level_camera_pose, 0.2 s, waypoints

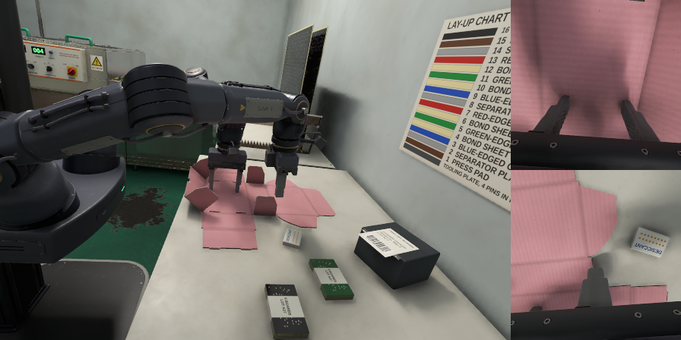R 108 312 638, 7 100 1, 12 0 -99, 0. L -45 377 755, 0 100 0, -99 0 -13, 70. Base. Camera 392, 5 37 93, 99 -14 0
R527578410507600501512500401000 L489594439500600500401500487070 B500500500

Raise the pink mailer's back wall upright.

R529579409507600501512500401000 L488596439500600501401500488070 B501500500
